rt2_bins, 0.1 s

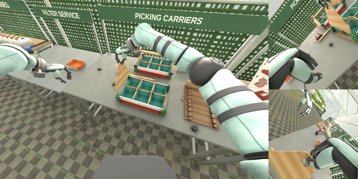R 618 81 270, 11 14 -98, 24 96 16, 1, tips 14 33 104, 17 47 105, 3 45 105. L 503 361 240, 0 0 -100, -94 34 0, 18, tips 13 -24 105, 18 -55 105, 3 -54 105. Base. Head 0 42. Camera 137 2 577, 66 0 -75, 0 -100 0

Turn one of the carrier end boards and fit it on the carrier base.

0 128 128 128 125 127 133 255 128 128 128 128 128 128 128 128 128 128 128 128 128 128 128 198 128 128 128 128 128 128 128 128 128 128 128 128 128 128
